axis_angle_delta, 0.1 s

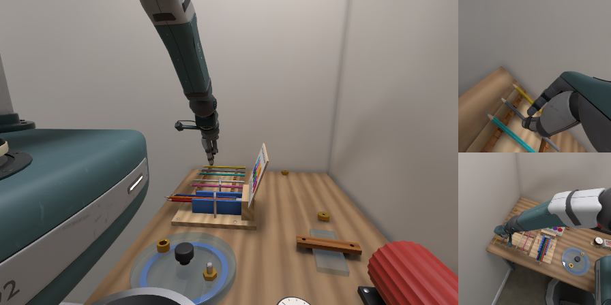R 156 689 947, 8 0 -100, 6 100 0, 0, tips 15 37 124, 16 57 126, 7 44 75. Base. Camera 256 -100 1184, -4 97 -25, 100 5 0

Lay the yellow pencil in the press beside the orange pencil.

position: 0.5 4.4 -1.0; rotation: 1.00 -0.10 0.00 2.2; thumb: 0.0 -0.1 0.0; index: 0.0 0.0 0.0; middle: 0.0 0.0 0.0
base: 0.0 0.0 0.0
